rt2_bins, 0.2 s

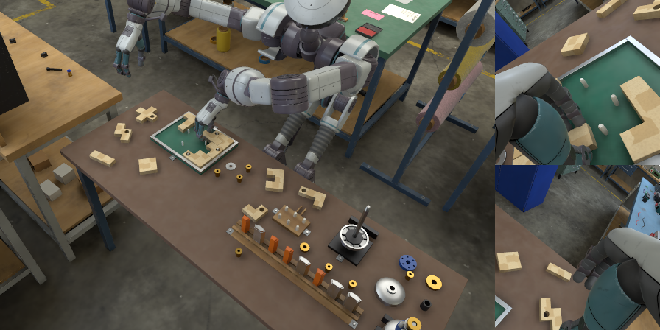R 669 -457 318, 0 0 -100, 99 16 0, 60, tips 21 18 153, 30 98 155, 6 98 155. L 533 -208 40, 1 -5 -100, -100 -4 -1, 28, tips 22 -31 153, 29 -79 155, 5 -81 154. Base. Camera 1453 704 1243, -55 -40 -73, -64 77 6

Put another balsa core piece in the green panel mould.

0 128 128 128 128 128 128 126 128 128 128 128 128 128 128 128 128 128 128 127 128 128 128 225 127 132 129 128 126 128 129 126 129 128 128 128
